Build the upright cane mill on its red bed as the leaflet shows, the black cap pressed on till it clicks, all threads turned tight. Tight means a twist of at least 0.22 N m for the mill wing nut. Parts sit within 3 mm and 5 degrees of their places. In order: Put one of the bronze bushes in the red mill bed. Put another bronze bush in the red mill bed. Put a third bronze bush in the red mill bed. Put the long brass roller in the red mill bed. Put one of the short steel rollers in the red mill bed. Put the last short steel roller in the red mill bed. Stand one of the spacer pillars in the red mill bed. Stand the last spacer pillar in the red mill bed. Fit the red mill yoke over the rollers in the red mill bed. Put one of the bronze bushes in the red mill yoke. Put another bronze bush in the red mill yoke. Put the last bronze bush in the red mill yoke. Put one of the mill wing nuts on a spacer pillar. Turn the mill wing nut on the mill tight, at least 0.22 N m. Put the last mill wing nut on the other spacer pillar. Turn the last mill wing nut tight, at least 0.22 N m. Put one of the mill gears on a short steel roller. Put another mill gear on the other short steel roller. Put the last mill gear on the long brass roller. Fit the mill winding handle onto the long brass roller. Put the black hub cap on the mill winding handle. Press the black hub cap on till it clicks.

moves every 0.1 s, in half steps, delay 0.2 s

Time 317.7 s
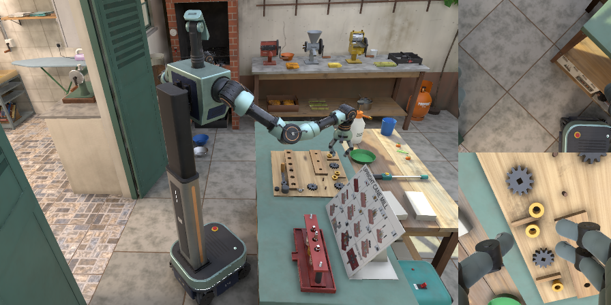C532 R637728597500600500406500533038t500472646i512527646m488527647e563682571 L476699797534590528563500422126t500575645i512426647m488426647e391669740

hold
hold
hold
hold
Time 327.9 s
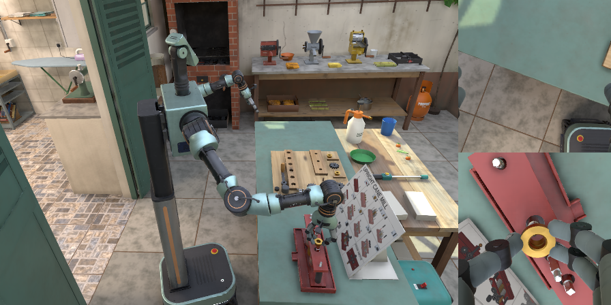C532 R579735457495600499412496548021t500482644i512520646m488520646e503687462 L531714727542590511526500403126t500575645i512426647m488426647e431684708

Rt500528486i500473488m500473488
hold
R498498499
hold
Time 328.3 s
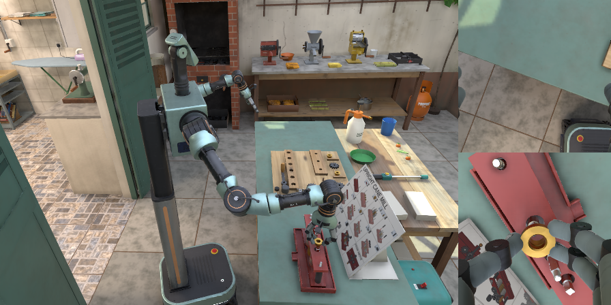C532 R579735457495600499412496548021t500482644i512520646m488519646e503687462 L531714727542590511526500403126t500575645i512426647m488426647e431684708

hold
R496496500
hold
R497500501499500497500
R497506501
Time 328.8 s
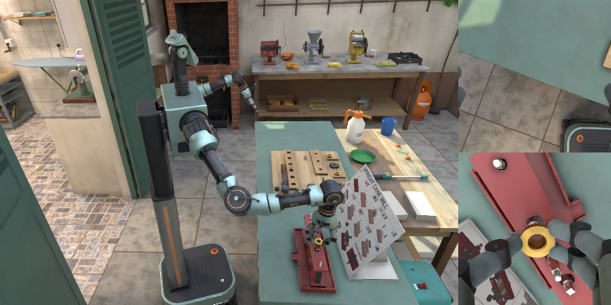C532 R579735457495600499412496548021t500481644i512519646m488519646e503687461 L531714727542590511526500403126t500575645i512426647m488426647e431684708

R497508501501500498500
R497508501501500498500
R497508501
R497508501
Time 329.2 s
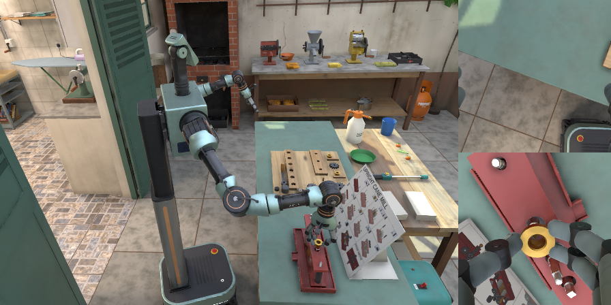C532 R579736457496600499412497548021t500481644i512519646m488519646e502687461 L531714727542590511526500403126t500575645i512426647m488426647e431684708

R496510500
R497510501
R497510501
R497508501
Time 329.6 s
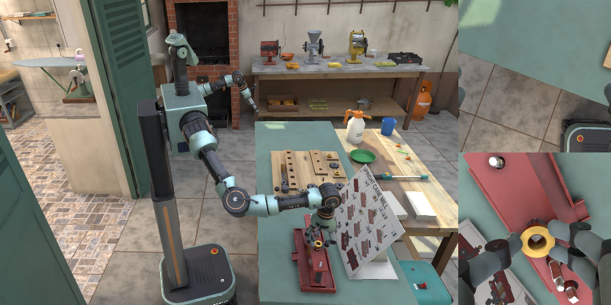C532 R579739457497600499412497548021t500481644i512519646m488519646e502688461 L531714727542590511526500403126t500575645i512426647m488426647e431684708

R496508500
R496508500
R496510500
R497510501
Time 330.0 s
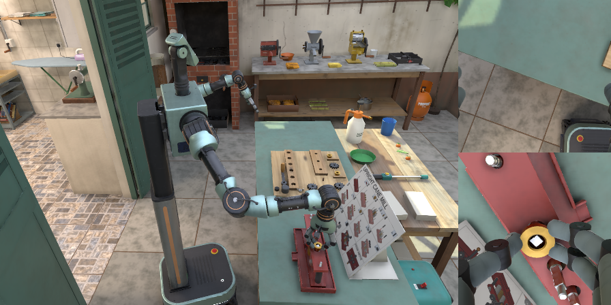C532 R579741457497600499412497548021t500481644i512519646m488519646e502689462 L531714727542590511526500403126t500575645i512426647m488426647e431684708

R497506501
hold
hold
Rt500524489i500479491m500479491
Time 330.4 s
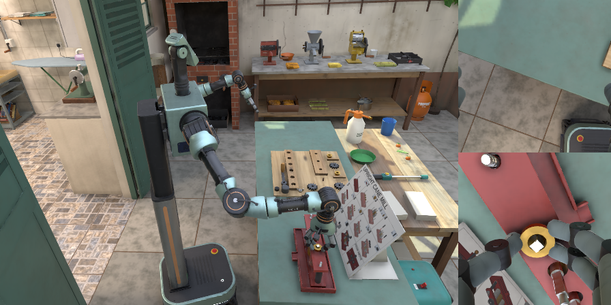C532 R579743457497600499412497548021t500481644i512519646m488519646e502690462 L531714727542590511526500403126t500575645i512426647m488426647e431684708

Rt500509497i500492497m500491497
R497498501t500499500i500501500m500501500
Rt500498500i500502500m500502500
Rt500498500i500503500m500503500
Rt500497500i500503500m500503500
Ri500503500m500503500
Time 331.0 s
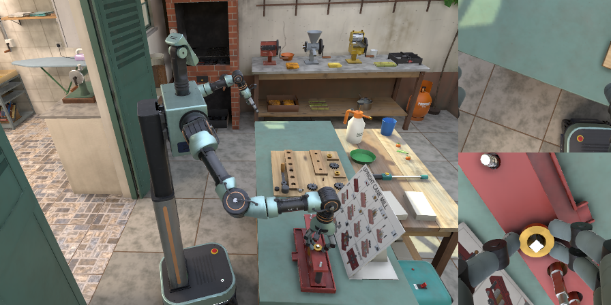C532 R579743457497600499412497548025t500479645i512521646m488521646e502690462 L531714727542590511526500403126t500575645i512426647m488426647e431684708

Ri500501500m500502500
hold
hold
R498496499
R498488499t500498500i500502500m500502500
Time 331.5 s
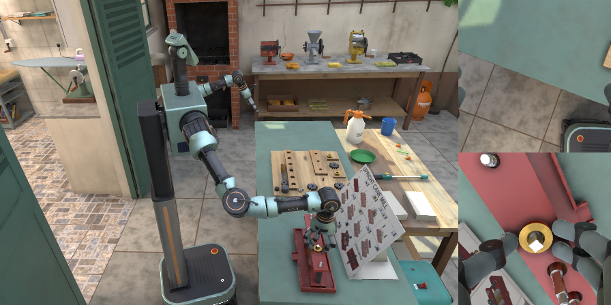C532 R579743457497600499412497548031t500476645i512524646m488524646e502690462 L531714727542590511526500403126t500575645i512426647m488426647e431684708

R496466500500504500500t500497500i500503500m500503500
R492444502500512500500
R479436508499536497500t500497500
R463438517499562494500i500501501
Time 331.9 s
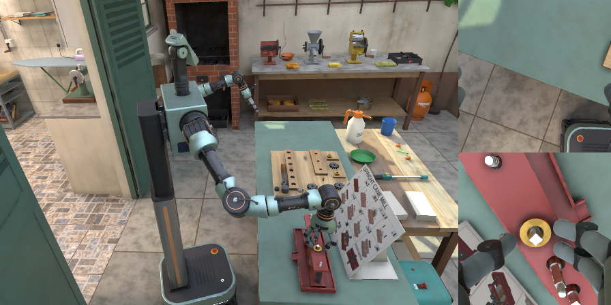C532 R579737457497600499414497551036t500473645i512526646m488526646e502687461 L531714727542590511526500403126t500575645i512426647m488426647e431684708

R454456521499566494500t500499501
R454478521502554497500
R467492515504534498500
R486498508
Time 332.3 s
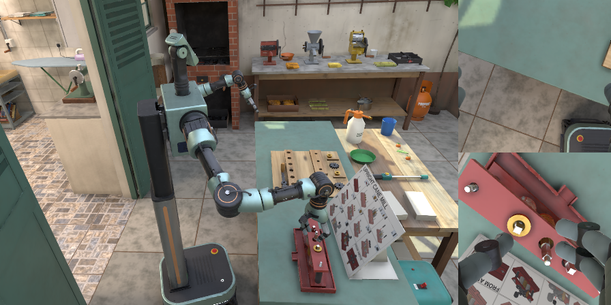C532 R571728461500600499442501582038t500472646i512527647m488527646e493671449 L531714727542590511526500403126t500575645i512426647m488426647e431684708

hold
hold
R498498499500500500500
R497498498
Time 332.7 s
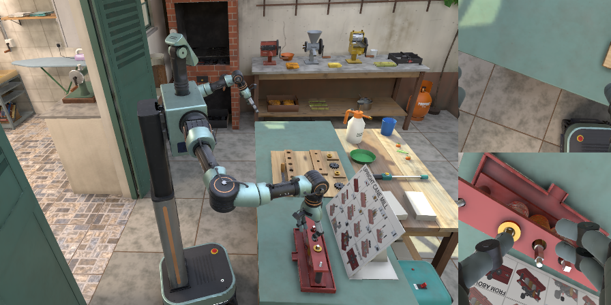C532 R570728462500600500447500585038t500472646i512527647m488527646e491666447 L531714727542590511526500403126t500575645i512426647m488426647e431684708

B501500502
B503502509
B507504521
B512507535
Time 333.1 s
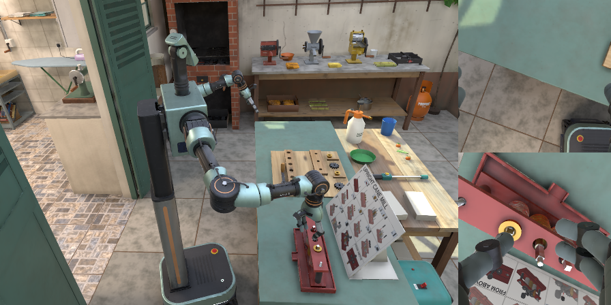C532 R571728464500600500446500584038t500472646i512527647m488527646e493666448 L530714728542590512527500404126t500575645i512426647m488426647e430684708

B517510547
B521513558
B523514566
B525515574
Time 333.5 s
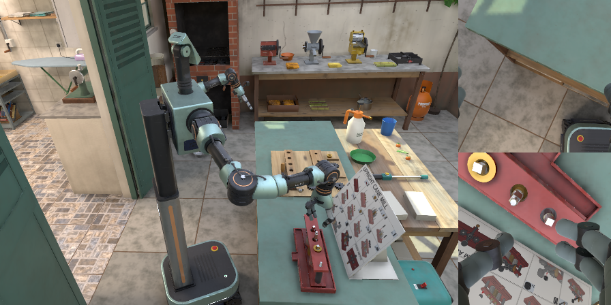C532 R589728487500600500436500577038t500472646i512527647m488527646e513667462 L515714744540590517539500408126t500575645i512426647m488426647e418684712

B526516577
B527518580
B527517578
B526517576
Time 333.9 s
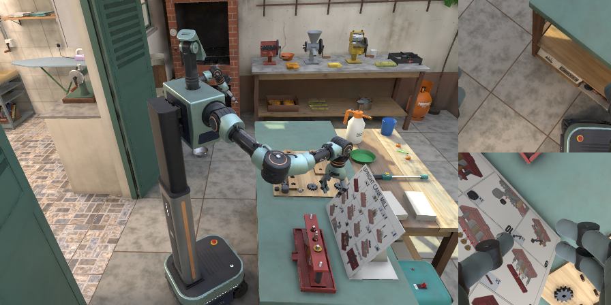C532 R613728534500600500421500561038t500472646i512527647m488527646e544667493 L484714768536590525558500419126t500575645i512426647m488426647e396684716

B525516574
B522514566
B519512557
B516509545
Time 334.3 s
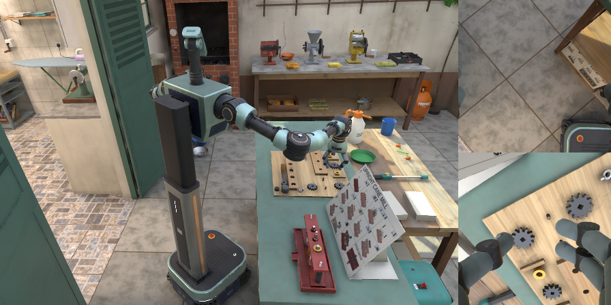C532 R625728582500600500410500543038t500472646i512527647m488527646e567666527 L450714784530590532574500433126t500575645i512426647m488426647e375684714

B512507534
B507504520
hold
hold
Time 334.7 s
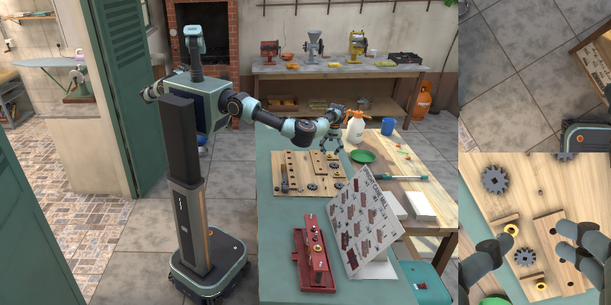C532 R627728607500600500406500533038t500472646i512527647m488527646e575666546 L432714790526590535580499441126t500575645i512426647m488426647e364684712

hold
hold
hold
hold
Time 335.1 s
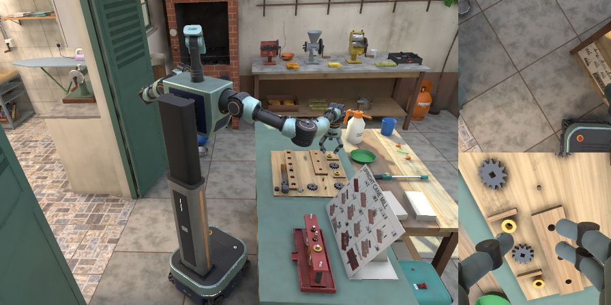C532 R627728606500600500406500533038t500472646i512527647m488527646e575666546 L431714789526590535581500441126t500575645i512426647m488426647e364684712

hold
hold
hold
R519498503
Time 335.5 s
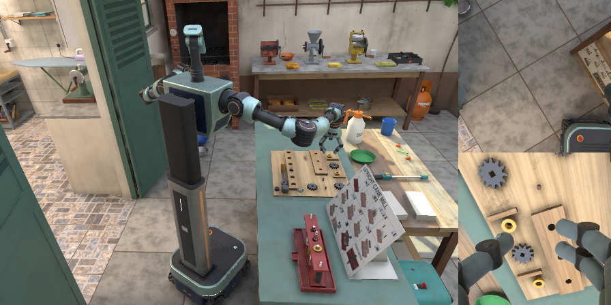C532 R627728607500600500406500533038t500472646i512527647m488527646e575667546 L432714789526590535581500441126t500575645i512426647m488426647e365684712

R545500512
R565512524
R576528529498498499500
R561560527
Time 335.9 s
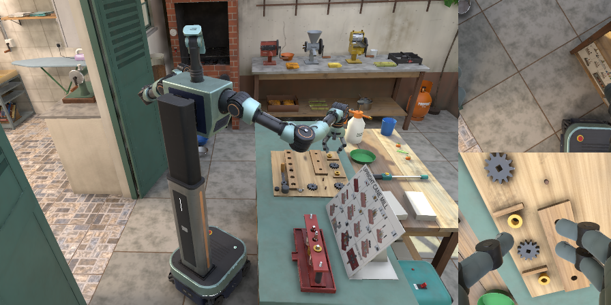C532 R635729609500600501406500533038t500472646i512527647m488527646e575682557 L431714789526590535581500441126t500575645i512426647m488426647e365684712

R540588518498498499500
R522606507
R512608500
R504592498
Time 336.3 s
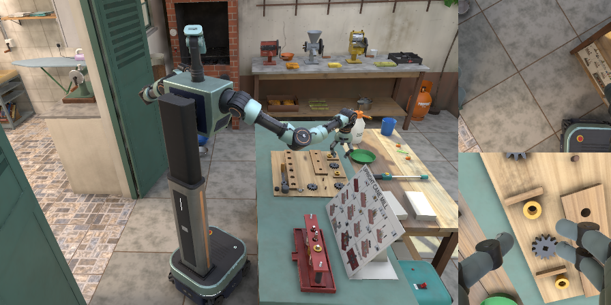C532 R645745613499600500405499532038t500472646i512527647m488527646e575692576 L432714789526590535581500441126t500575645i512426647m488426647e364684712

R501570498
R500540500
hold
R498498499
